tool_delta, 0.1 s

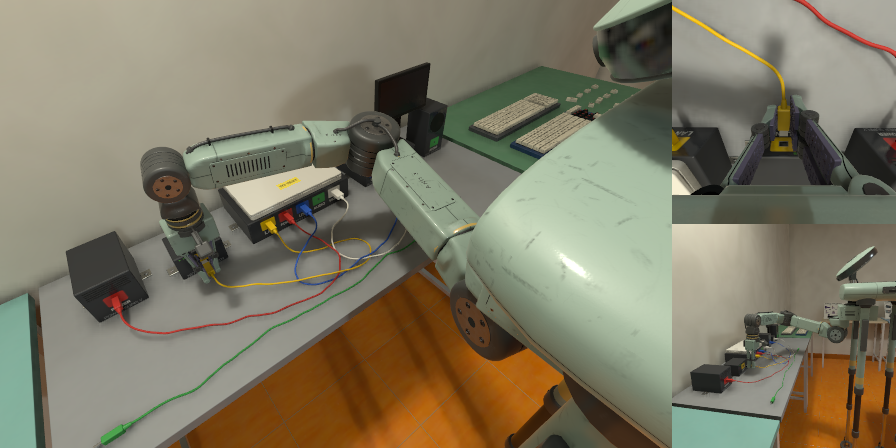R -301 536 470, -5 100 6, -80 0 -60, 15. Base. Camera 591, -4 67 74, 100 6 0

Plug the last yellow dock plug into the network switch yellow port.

R490500501500500500485 B500500500
